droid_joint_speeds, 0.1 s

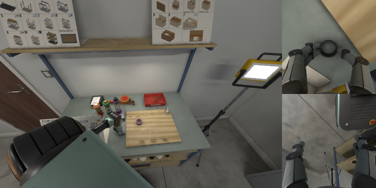R joints -25 3 45 1 -12 -87, 74 -278 641, 14 -4 -99, 5 100 -4, 126, tips 0 -75 146, 12 74 147, -12 74 147. L joints -16 32 90 32 -74 85, 321 423 868, 0 0 -100, -9 -100 0, 43, tips 0 30 145, 12 -30 146, -12 -30 146. Torso joints 933. Base. Head 35 43. Camera 118 49 1699, 60 42 -69, 57 -82 0

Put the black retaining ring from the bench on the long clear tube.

[0.00, 0.00, 0.00, 0.00, 0.00, 0.00, 0.00, 0.000, 0.000, 0.000, 0.000, 0.000, 0.000, 0.000, 0.000, 0.000, -0.05, 0.32, 0.34, 0.29, -0.25, 0.20, 0.78, 0.000, 0.000, 0.000, 0.000, 0.000, 0.000, 0.000, 0.000, 0.000, 0.000, 0.000, 0.000, 0.00, 0.00, 0.00]
